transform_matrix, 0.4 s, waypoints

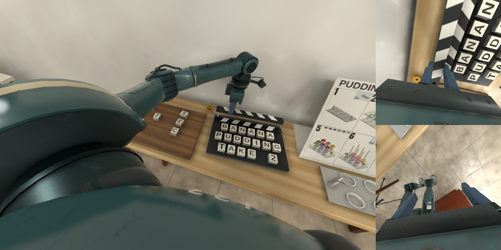R 307 -300 246, 0 1 -100, 0 -100 -1, 110. L 580 270 74, -1 2 -100, -87 -49 0, 25. Base. Head 45 47. Camera 86 56 510, 48 48 -74, 70 -71 0
right matrix: 1.000 0.000 0.001 0.307 0.000 -1.000 0.006 -0.300 0.001 -0.006 -1.000 0.246; gripper: 0.110
left matrix: 0.489 -0.872 -0.009 0.580 -0.872 -0.489 0.022 0.270 -0.023 -0.003 -1.000 0.074; gripper: 0.025
base: 0.000 0.000 0.000
head: 0.782 0.826

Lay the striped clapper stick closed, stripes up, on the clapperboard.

left matrix: 0.481 -0.877 0.006 0.580 -0.877 -0.481 -0.003 0.268 0.005 -0.004 -1.000 0.066; gripper: 0.015
